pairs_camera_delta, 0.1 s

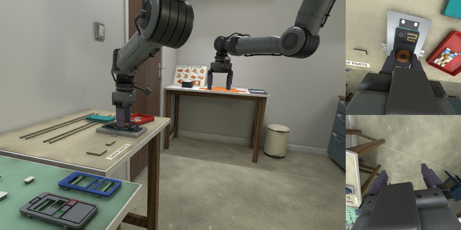R 234 -140 1042, -4 97 24, 97 -2 26, 94. L -193 27 808, -9 96 25, 27 -22 94, 43. Base. Camera 268, 4 -97 -24

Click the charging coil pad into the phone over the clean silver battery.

R: position x=+0 y=+0 z=+0 | L: position x=+1 y=+1 z=+0 rotation rx=-0.5 ry=+0.3 rz=-1.4 grip=-10 | base forward=+0 left=+0 turn_left=+0.0
